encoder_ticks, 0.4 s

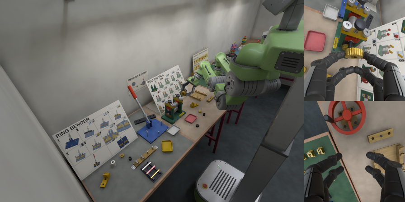R joints 30 -15 70 58 60 -148 -44, 437 -404 109, 0 1 -100, 28 96 1, 54, tips 18 -35 147, 18 35 147, -18 35 146, -18 -34 147. L joints -47 29 49 15 86 139 -3, 530 -55 152, 25 62 -74, 93 6 36, 34, tips 18 24 146, 18 -26 146, -18 -5 140, -18 6 140. Torso joints 741. Base. Camera -63 849 841, 61 -55 -58, -71 -71 -7
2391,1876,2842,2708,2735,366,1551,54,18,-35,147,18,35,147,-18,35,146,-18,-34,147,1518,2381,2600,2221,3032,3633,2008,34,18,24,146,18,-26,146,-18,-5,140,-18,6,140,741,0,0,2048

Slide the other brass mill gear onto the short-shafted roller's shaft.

2391,1876,2841,2708,2736,366,1550,54,18,-36,147,18,36,147,-18,34,146,-18,-35,147,1527,2341,2526,2289,3099,3538,2054,19,18,0,137,19,9,132,-18,7,134,-18,-6,134,741,0,0,2048
